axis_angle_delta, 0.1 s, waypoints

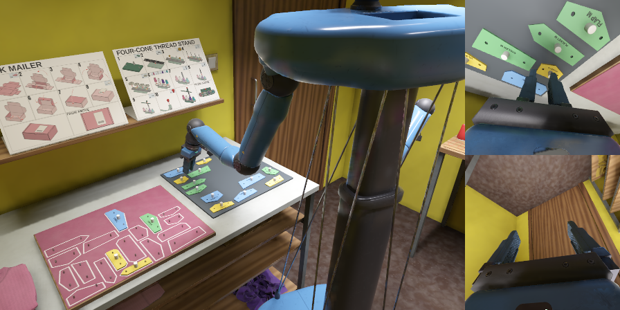R 341 -490 173, 57 0 -82, 0 100 0, 94. L 543 435 66, 18 19 -97, -70 71 1, 26. Base. Camera -814 637 846, 85 -26 -46, -30 -95 -2

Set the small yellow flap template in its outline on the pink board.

right position: 0.0 0.0 0.0
left position: 7.4 -5.5 0.1; rotation: 0.10 -0.21 -0.97 12.5
base: -0.1 0.0 0.0
